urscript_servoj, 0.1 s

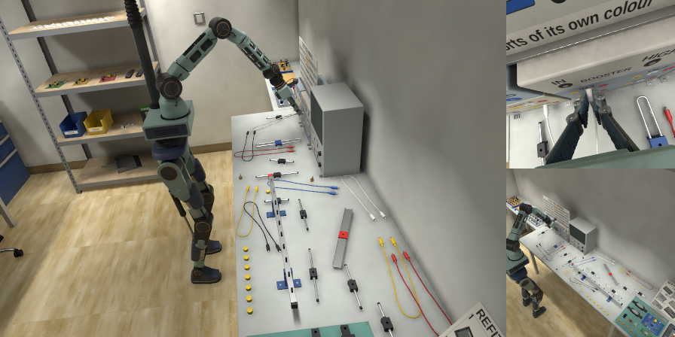R joints -22 50 -4 94 -37 11 55, 668 183 122, 49 1 -87, 1 -100 -1, 11. Torso joints 445. Base. Camera 387 -1681 994, 0 84 -55, 99 -6 -10
servoj([-0.3917, 0.8655, -0.0621, 1.6354, -0.6483, 0.1981, 0.9683])
rq_move(234)
set_torso([0.445])
set_base([0.000, 0.000, 0.0000])

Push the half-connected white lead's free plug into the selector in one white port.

servoj([-0.3982, 0.8602, -0.0688, 1.6442, -0.6487, 0.1950, 0.9733])
rq_move(254)
set_base([0.000, 0.000, -0.0001])
